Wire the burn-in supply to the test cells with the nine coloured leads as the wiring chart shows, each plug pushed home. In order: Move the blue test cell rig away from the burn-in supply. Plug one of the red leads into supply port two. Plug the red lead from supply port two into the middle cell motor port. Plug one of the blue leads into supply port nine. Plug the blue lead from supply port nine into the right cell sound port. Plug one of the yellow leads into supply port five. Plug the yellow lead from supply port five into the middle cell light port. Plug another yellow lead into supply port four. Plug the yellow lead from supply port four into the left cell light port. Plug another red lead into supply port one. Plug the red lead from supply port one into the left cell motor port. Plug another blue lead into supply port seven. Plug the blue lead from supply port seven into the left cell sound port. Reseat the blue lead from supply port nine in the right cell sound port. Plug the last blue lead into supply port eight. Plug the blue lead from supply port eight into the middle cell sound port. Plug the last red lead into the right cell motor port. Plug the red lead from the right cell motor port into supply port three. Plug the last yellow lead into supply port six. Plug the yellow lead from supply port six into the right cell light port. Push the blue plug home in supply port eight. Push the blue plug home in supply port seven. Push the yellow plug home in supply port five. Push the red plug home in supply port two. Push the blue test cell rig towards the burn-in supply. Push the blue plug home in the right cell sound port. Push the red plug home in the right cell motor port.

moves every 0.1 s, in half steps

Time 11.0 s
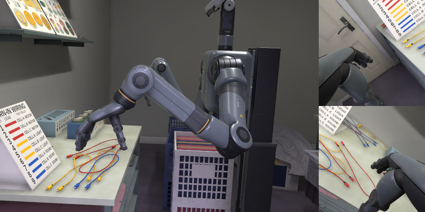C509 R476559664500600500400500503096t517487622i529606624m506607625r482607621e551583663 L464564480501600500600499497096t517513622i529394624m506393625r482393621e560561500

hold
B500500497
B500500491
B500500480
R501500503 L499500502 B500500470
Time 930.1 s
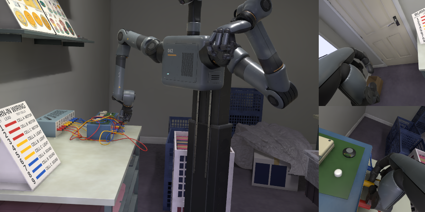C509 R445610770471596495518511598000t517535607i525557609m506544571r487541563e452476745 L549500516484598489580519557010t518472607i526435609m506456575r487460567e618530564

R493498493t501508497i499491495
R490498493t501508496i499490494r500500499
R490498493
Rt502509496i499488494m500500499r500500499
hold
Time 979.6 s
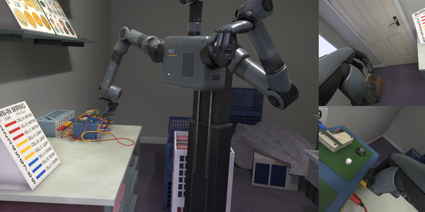C509 R424604773491600501482497598000t537565600i525544564m506540565r487537559e454474746 L550500516484598489580519557010t518472607i526435609m506456575r487460567e617530564

R491502496t503504499
R511500495t503504499
R528494495
R541486497499498502500i500500499
R554466498500504507500t499498500i500500499 L501500498
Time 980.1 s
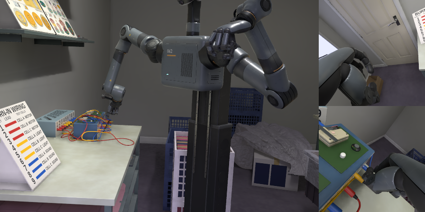C509 R430602772489599500481498598000t541567601i525544564m506540565r487537559e457471747 L549500516484598489580519557010t518472607i526435609m506456575r487460567e618530564

R557444498500506514500 L502500501
R548442494499506516500t498497500i500499501
R536452493499506512500i500499501
R519470494500504507500i500499501
Rt499500500i500499500
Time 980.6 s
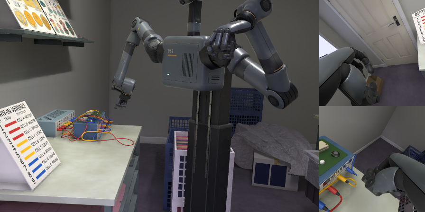C509 R440590771479598501486496599000t539563601i525543564m506540565r487537559e471460749 L549500516484598489580519557010t518472607i526435609m506456575r487460567e618530564

Rt498501500i500499500 L500500500
R498502499i500499500
L503500499
Rt499498504i500495508
Rt498483514i498497534m500501503r500501501
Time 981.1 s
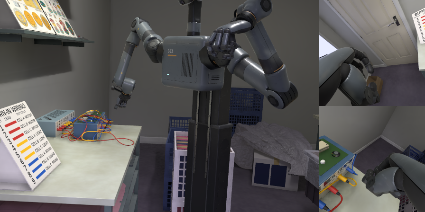C509 R440590771479598501486496599000t538561604i524540567m506540565r487537559e471460749 L549500516484598489580519557010t518472607i526435609m506456575r487460567e618530564

Rt492455523i501522557m500501505r500501504 L500500500
Rt483437517i504557555m500503509r500502506
Rt484446507i505561534m500502507r500502506
Rt486463497i504544505m500502505r500502504
Rt492483495i502520496
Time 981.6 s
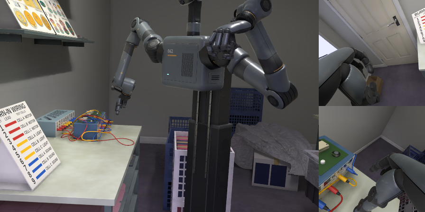C509 R440590771479598501486497599063t521491623i528599626m506543574r487540566e471460749 L549500516484598489580519557010t518472607i526435609m506456575r487460567e618530564

Rm500501501
Rt498497499
Rt499501501i500501500
Rt500513502i500496500
Rt500517500i499490500
